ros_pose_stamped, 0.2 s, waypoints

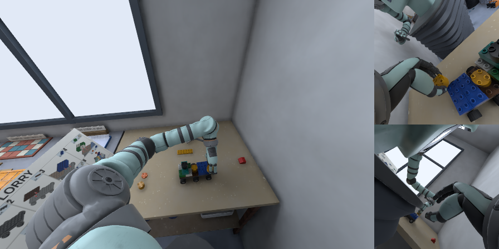R 198 -102 156, 29 82 -50, 17 47 87, 35, tips 13 16 104, 18 63 106, 4 64 105. L 407 206 90, 0 0 -100, 65 76 0, 26, tips 13 -20 104, 20 -58 105, 5 -58 105. Base. Head 40 35. Camera 104 57 622, 58 53 -63, 64 -77 -6
right_pose: {position: {x: 0.1982, y: -0.1020, z: 0.1564}, orientation: {x: 0.147, y: 0.854, z: 0.493, w: 0.084}}
right_gripper: {position: 0.0350}
right_thumb: {thumb_x: 0.0126, thumb_y: 0.0157, thumb_z: 0.1044}
right_index: {index_x: 0.0177, index_y: 0.0629, index_z: 0.1056}
right_middle: {middle_x: 0.0037, middle_y: 0.0636, middle_z: 0.1051}
left_pose: {position: {x: 0.4066, y: 0.2062, z: 0.0900}, orientation: {x: 0.345, y: 0.939, z: 0.002, w: 0.001}}
left_gripper: {position: 0.0255}
left_thumb: {thumb_x: 0.0129, thumb_y: -0.0197, thumb_z: 0.1043}
left_index: {index_x: 0.0201, index_y: -0.0578, index_z: 0.1054}
left_middle: {middle_x: 0.0048, middle_y: -0.0578, middle_z: 0.1050}
base: {forward: 0.0000, left: 0.0000, turn_left: 0.000}
head: {pan: 0.698, tilt: 0.612}

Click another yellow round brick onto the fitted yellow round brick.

right_pose: {position: {x: 0.1982, y: -0.1019, z: 0.1565}, orientation: {x: 0.147, y: 0.854, z: 0.492, w: 0.084}}
right_gripper: {position: 0.0349}
right_thumb: {thumb_x: 0.0127, thumb_y: 0.0154, thumb_z: 0.1045}
right_index: {index_x: 0.0176, index_y: 0.0631, index_z: 0.1056}
left_pose: {position: {x: 0.3908, y: 0.2511, z: 0.0931}, orientation: {x: 0.355, y: 0.935, z: 0.002, w: 0.002}}
left_gripper: {position: 0.0106}
left_thumb: {thumb_x: 0.0138, thumb_y: -0.0311, thumb_z: 0.1018}
left_index: {index_x: 0.0193, index_y: -0.0520, index_z: 0.1041}
left_middle: {middle_x: 0.0051, middle_y: -0.0518, middle_z: 0.1031}
